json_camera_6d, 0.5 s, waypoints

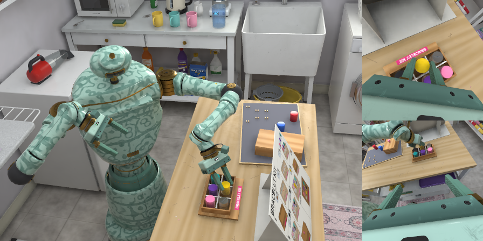R -233 81 1427, 82 52 22, -21 64 -74, 110. L 168 242 1433, 44 89 6, -80 42 -43, 34. Base. Camera 2013, -8 -79 -61
{"right": {"position": [-0.233, 0.081, 1.427], "rotation": [0.527, -0.561, -0.638, -0.211, 0.641, -0.738], "gripper": 0.110}, "left": {"position": [0.168, 0.242, 1.433], "rotation": [0.408, -0.143, -0.902, -0.798, 0.423, -0.428], "gripper": 0.034}, "base": [0.000, 0.000, 0.000]}

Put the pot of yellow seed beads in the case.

{"right": {"position": [-0.232, 0.081, 1.427], "rotation": [0.527, -0.561, -0.638, -0.211, 0.642, -0.738], "gripper": 0.110}, "left": {"position": [0.170, 0.262, 1.448], "rotation": [0.407, -0.145, -0.902, -0.799, 0.423, -0.429], "gripper": 0.000}, "base": [0.000, 0.000, 0.000]}
